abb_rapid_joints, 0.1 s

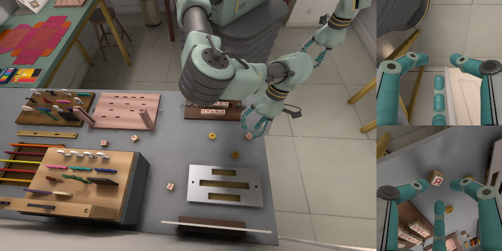R joints 95 41 -114 122 -140 111 -41, 418 -269 61, 5 -36 -93, -6 -93 36, 38, tips 0 -27 146, 23 13 147, -23 14 147. L joints 92 34 -97 127 -124 101 137, 380 120 109, 0 0 -100, 25 97 0, 39, tips 0 27 147, 24 -13 147, -23 -14 147. Torso joints 345. Base. Camera 524 -612 640, -41 27 -87, 64 77 -7
T_ROB_R: MoveAbsJ [94.9,40.9,-114.5,121.7,-140.1,110.6,-40.6], vmax, fine, tool0;
T_ROB_R: g_MoveTo 37.9;
T_ROB_R: Set_thumb [0.0,-26.9,146.5];
T_ROB_R: Set_index [23.4,13.5,146.8];
T_ROB_R: Set_middle [-23.2,13.6,146.9];
T_ROB_L: MoveAbsJ [92.2,34.3,-97.4,127.3,-124.1,101.3,137.2], vmax, fine, tool0;
T_ROB_L: g_MoveTo 38.6;
T_ROB_L: Set_thumb [0.0,27.4,146.5];
T_ROB_L: Set_index [23.9,-13.4,146.7];
T_ROB_L: Set_middle [-23.4,-13.7,146.7];
Set_torso [345.1];
Set_base [0.0,0.0,0.0];

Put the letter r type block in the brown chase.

T_ROB_R: MoveAbsJ [92.4,35.8,-113.8,117.7,-144.7,120.5,-18.9], vmax, fine, tool0;
T_ROB_R: g_MoveTo 38.2;
T_ROB_R: Set_thumb [0.0,-27.0,146.5];
T_ROB_R: Set_index [22.9,13.6,146.4];
T_ROB_R: Set_middle [-22.6,13.2,146.8];
T_ROB_L: MoveAbsJ [92.2,34.3,-97.4,127.3,-124.2,101.3,137.3], vmax, fine, tool0;
T_ROB_L: g_MoveTo 38.2;
T_ROB_L: Set_thumb [0.0,27.5,146.5];
T_ROB_L: Set_index [23.8,-13.3,146.7];
T_ROB_L: Set_middle [-23.3,-13.6,146.8];
